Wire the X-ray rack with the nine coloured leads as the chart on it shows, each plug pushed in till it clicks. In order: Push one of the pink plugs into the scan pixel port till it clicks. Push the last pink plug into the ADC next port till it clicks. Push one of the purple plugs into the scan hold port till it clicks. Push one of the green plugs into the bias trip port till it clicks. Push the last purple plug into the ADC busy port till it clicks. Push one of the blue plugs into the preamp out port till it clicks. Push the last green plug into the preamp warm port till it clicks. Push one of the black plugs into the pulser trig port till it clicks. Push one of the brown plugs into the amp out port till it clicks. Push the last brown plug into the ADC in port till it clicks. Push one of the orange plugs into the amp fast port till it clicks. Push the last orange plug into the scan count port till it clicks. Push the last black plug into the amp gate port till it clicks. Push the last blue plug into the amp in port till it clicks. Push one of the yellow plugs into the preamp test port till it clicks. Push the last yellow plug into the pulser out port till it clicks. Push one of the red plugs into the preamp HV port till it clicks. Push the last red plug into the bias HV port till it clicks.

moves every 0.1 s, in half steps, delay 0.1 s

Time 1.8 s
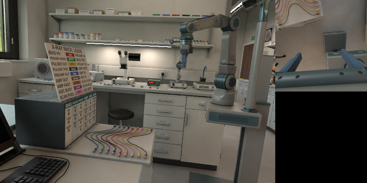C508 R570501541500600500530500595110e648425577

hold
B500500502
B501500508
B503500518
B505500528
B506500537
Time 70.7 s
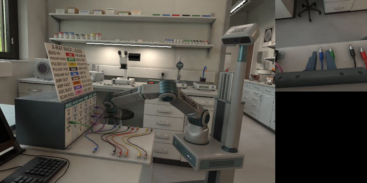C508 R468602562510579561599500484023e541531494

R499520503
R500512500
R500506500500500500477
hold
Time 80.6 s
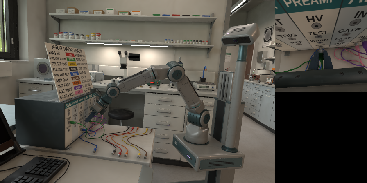C508 R432586511440579508514500599012e550507513

hold
hold
hold
R492500503
R483500504
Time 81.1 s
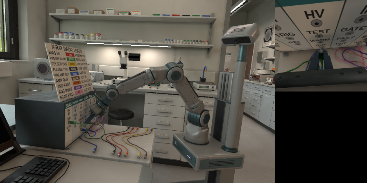C508 R431586511440580509514500599012e549507513

R479500501
R481500500
R482500502
R482500505
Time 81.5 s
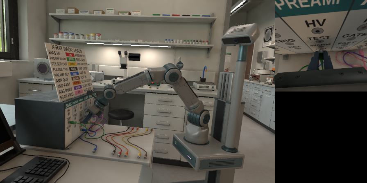C508 R428586512440580509514500599012e546510513

R478500503
R473500503
R476500504
R483500504
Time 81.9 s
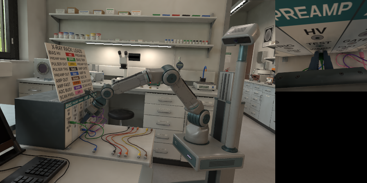C508 R426586512442581509514500599012e544511514

hold
R483500504
hold
R488500503
R495500503
R497500502501500504511
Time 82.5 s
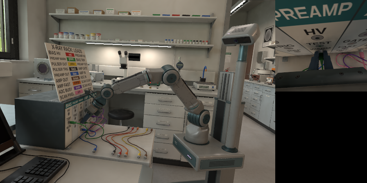C508 R426586512441580508514500599012e545511514

R498500504
R502502499
R502500496
R511490495500500500500
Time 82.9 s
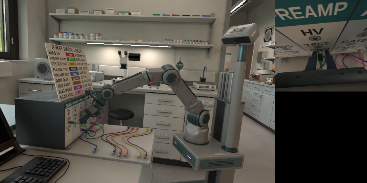C508 R426586512440580509514500599023e545511514

R529472493501498497500
R551456486499486496500
R566452474501462497500
R573464458499444498500
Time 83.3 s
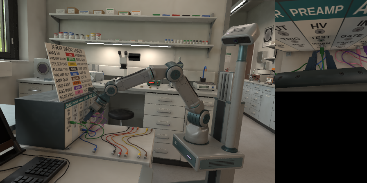C508 R437578508441581499498499600023e552503518

R574478442500436500500
R572498432500434500500
R573512429500434500500
R571520433499434498500
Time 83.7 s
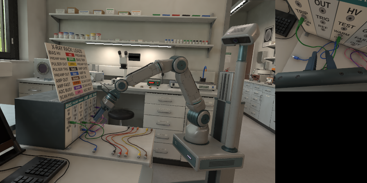C508 R451578494447581474454499589023e559495532

R570526431499434498500
R568530432499434498500
R570532431500434500500
R569536434500434500500
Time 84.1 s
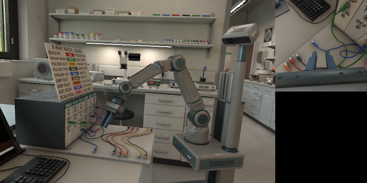C508 R465584481464581453420499560023e557495541

R567538435499434498500
R561544439499436498500
R551552446500440500500
R536558460500454500500e450538499
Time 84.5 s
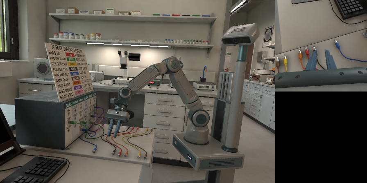C508 R476594469487581443402499521023e548500545

R518554476499476498500
R507540488500492500500
R501520497
hold
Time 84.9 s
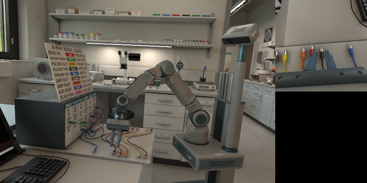C508 R478600466491581442401500515023e542505545

hold
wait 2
R498510497499500498500
R497520492497500499500
R497528492
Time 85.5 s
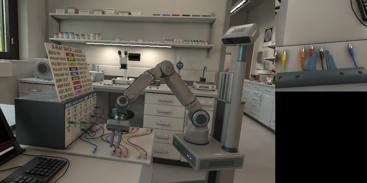C508 R477602466492581442401500515023e541506545

R501524497
R500516500
R500508500500500500477
hold
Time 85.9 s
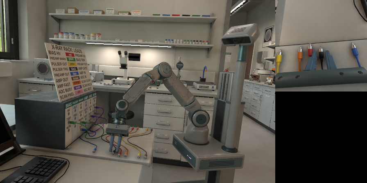C508 R477606465491580441401500515023e539508545

hold
hold
R500498500
R501480504500506500500
R498456511500514500500
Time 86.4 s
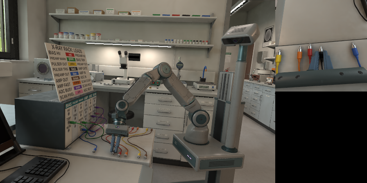C508 R477605465491580441401500516012e539507545

R485436521500534500500
R468430528500552500500
R452432533498562501500
R442438535498564501500
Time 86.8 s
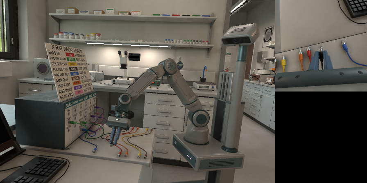C508 R472592471473580447411500545012e551498542

R434446538500564500500
R431450537500566500500
R431450540500566500500
R431450540500566500500
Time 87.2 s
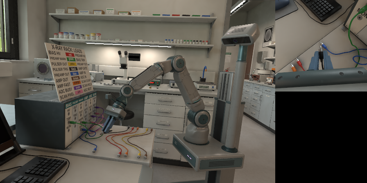C508 R458581479453580463439501580012e559495532

R429452541500566500500
R428456540501566502500
R426458541501568502500
R426464541501566502500
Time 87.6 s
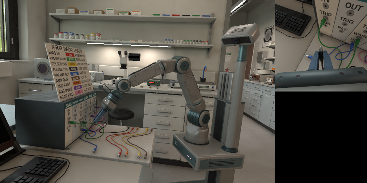C508 R446573486442580484475501597012e560498517

R427486538501558502500
R432510535501548502500e455562438
R450532523500528500500e460550457
R470538510500512500500e471532478
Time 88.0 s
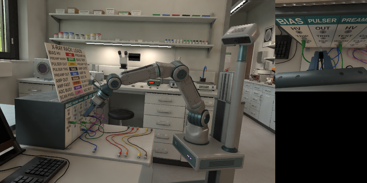C508 R431572493440579508513500599012e552509506

R489528505e487514494
hold
R500502500
hold
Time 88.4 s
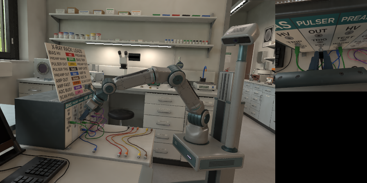C508 R430575494440579509514500599012e551511505

hold
hold
R492498503
R485498503
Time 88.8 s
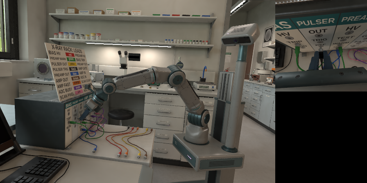C508 R429575494440579509514500599012e550511505

R481498503
R482500502
R482500502
R481500503
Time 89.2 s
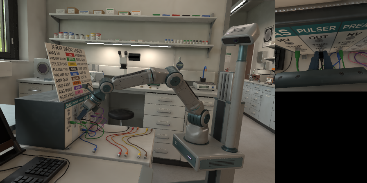C508 R426575494440580509514500599012e547514505

R476500504
R473500506
R476500506
hold
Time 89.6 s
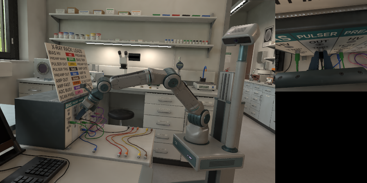C508 R425575494442581509514500599012e544516506

hold
R488502503
R497502502500500507512
hold
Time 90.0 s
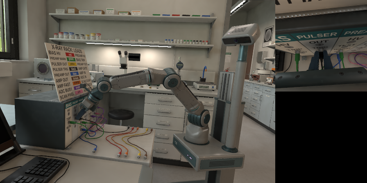C508 R424575495441580509515500599024e545515506

R500502500
R502498496
R507496496500498500500
R524482494501498497500
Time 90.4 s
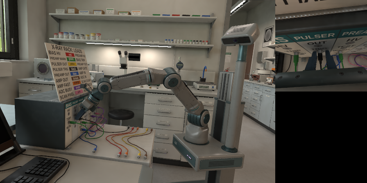C508 R424575495440579509515500599023e546515506

R546466489501494494500
R575464480499478496500
R593478475501460497500
R611500469499448498500
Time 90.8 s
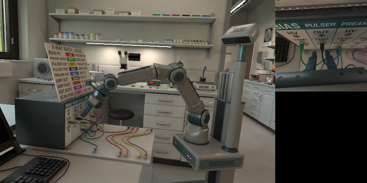C508 R440569490441581498496499600023e557504510

R615518461500442500500
R617528460500442500500
R616530458500442500500
R614532459499442498500
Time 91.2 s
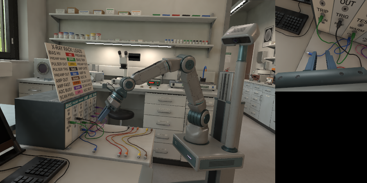C508 R461574483445581478462499592023e569492524

R614534459499440498500
R614532459500442500500
R614532459500442500500
R614534459499442498500
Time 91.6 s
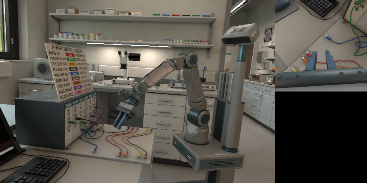C508 R486581473460580456425499566023e574487536

R613534460501440497500
R614536459501440497500
R610538460499442498500
R593548463499446498500
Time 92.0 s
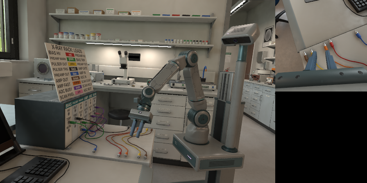C508 R506588466479581445407500536023e575487540

R572556468500454500500
R542558477500470500500
R517550489
R502532496
